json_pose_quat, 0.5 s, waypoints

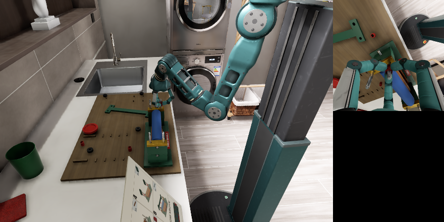R 363 -216 146, 0 0 -100, -46 89 0, 11, tips 0 -13 136, 12 7 136, -12 7 136. Base. Camera 408 619 672, -7 -83 -56, -99 10 -2
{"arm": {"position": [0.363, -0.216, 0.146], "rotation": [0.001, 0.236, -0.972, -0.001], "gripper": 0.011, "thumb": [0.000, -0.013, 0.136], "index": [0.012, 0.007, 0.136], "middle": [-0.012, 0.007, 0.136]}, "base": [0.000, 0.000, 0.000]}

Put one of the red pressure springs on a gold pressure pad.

{"arm": {"position": [0.362, -0.216, 0.132], "rotation": [0.000, 0.236, -0.972, 0.000], "gripper": 0.000, "thumb": [0.000, -0.011, 0.135], "index": [0.008, 0.005, 0.133], "middle": [-0.008, 0.005, 0.134]}}
